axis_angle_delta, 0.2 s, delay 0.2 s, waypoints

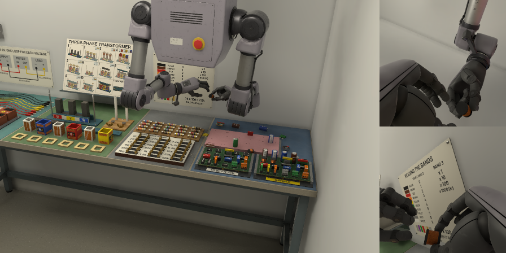R 440 30 157, -22 88 -42, 83 40 39, 7, tips 15 30 124, 22 61 125, 5 45 63, -12 43 55, -28 41 50. L 408 76 186, 74 -44 -51, -10 68 -72, 33, tips 15 -23 124, 23 -71 126, 5 -71 125, -11 -40 66, -27 -38 59. Base. Camera -1357 -481 844, 85 30 -42, 35 -94 3

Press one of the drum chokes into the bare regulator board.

right position: 0.0 0.4 0.3; rotation: 0.80 0.19 -0.56 1.1; gripper: 0.0; thumb: 0.3 1.2 -0.4; index: -0.1 -1.0 -0.3; ring: 0.0 -0.1 0.1; little: 0.0 -0.1 0.1
left position: 0.1 -0.3 0.0; rotation: -0.38 -0.83 -0.40 1.0; gripper: 3.4; thumb: 0.0 0.0 0.0; index: 0.0 0.0 0.0; little: 0.0 0.0 -0.1
base: 0.0 0.0 0.0
